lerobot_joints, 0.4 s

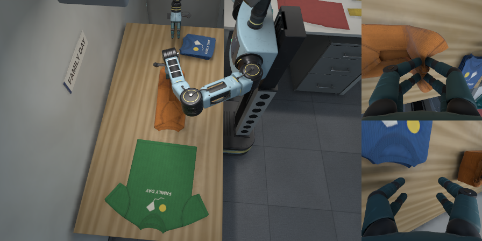R joints 92 76 -106 105 114 -64 -72, 432 -274 910, -1 47 -88, -2 88 47, 64, tips 18 -40 131, 19 40 131, -19 40 131, -19 -40 131. L joints 87 34 -97 106 -91 68 -17, 433 32 913, 1 -25 -97, 2 -97 25, 2, tips 19 12 129, 19 -6 127, -19 -8 128, -19 10 129. Torso joints 699. Base. Camera 327 878 2039, 3 -44 -90, -100 -6 0
{"right_j1.pos": 91.9, "right_j2.pos": 76.4, "right_j3.pos": -106.5, "right_j4.pos": 105.4, "right_j5.pos": 113.8, "right_j6.pos": -64.2, "right_j7.pos": -71.6, "right_grip.pos": 57, "right_thumb_x.pos": 18.4, "right_thumb_y.pos": -40.0, "right_thumb_z.pos": 131.2, "right_index_x.pos": 18.6, "right_index_y.pos": 39.7, "right_index_z.pos": 131.2, "right_middle_x.pos": -18.6, "right_middle_y.pos": 39.6, "right_middle_z.pos": 131.0, "right_ring_x.pos": -18.6, "right_ring_y.pos": -39.7, "right_ring_z.pos": 131.2, "left_j1.pos": 86.7, "left_j2.pos": 34.2, "left_j3.pos": -96.9, "left_j4.pos": 106.5, "left_j5.pos": -91.4, "left_j6.pos": 68.4, "left_j7.pos": -17.1, "left_grip.pos": 1, "left_thumb_x.pos": 18.6, "left_thumb_y.pos": 11.7, "left_thumb_z.pos": 128.8, "left_index_x.pos": 18.6, "left_index_y.pos": -6.2, "left_index_z.pos": 127.1, "left_middle_x.pos": -18.6, "left_middle_y.pos": -7.7, "left_middle_z.pos": 127.9, "left_ring_x.pos": -18.6, "left_ring_y.pos": 9.7, "left_ring_z.pos": 128.8, "t1.pos": 699.4, "forward.pos": 0.0, "left.pos": 0.0, "turn_left.pos": 0.0}

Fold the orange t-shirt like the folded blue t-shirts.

{"right_j1.pos": 91.9, "right_j2.pos": 76.4, "right_j3.pos": -106.5, "right_j4.pos": 105.4, "right_j5.pos": 113.8, "right_j6.pos": -64.3, "right_j7.pos": -71.6, "right_grip.pos": 57, "right_thumb_x.pos": 18.4, "right_thumb_y.pos": -40.2, "right_thumb_z.pos": 131.2, "right_index_x.pos": 18.6, "right_index_y.pos": 40.2, "right_index_z.pos": 131.2, "right_middle_x.pos": -18.6, "right_middle_y.pos": 40.2, "right_middle_z.pos": 131.0, "right_ring_x.pos": -18.6, "right_ring_y.pos": -40.3, "right_ring_z.pos": 131.2, "left_j1.pos": 85.3, "left_j2.pos": 48.4, "left_j3.pos": -94.3, "left_j4.pos": 112.5, "left_j5.pos": -87.2, "left_j6.pos": 65.7, "left_j7.pos": -26.6, "left_grip.pos": 0, "left_thumb_x.pos": 18.6, "left_thumb_y.pos": -9.4, "left_thumb_z.pos": 117.7, "left_index_x.pos": 18.6, "left_index_y.pos": 20.5, "left_index_z.pos": 109.2, "left_middle_x.pos": -18.6, "left_middle_y.pos": 20.5, "left_middle_z.pos": 109.0, "left_ring_x.pos": -18.6, "left_ring_y.pos": -20.7, "left_ring_z.pos": 108.4, "t1.pos": 699.4, "forward.pos": 0.0, "left.pos": 0.1, "turn_left.pos": 0.0}
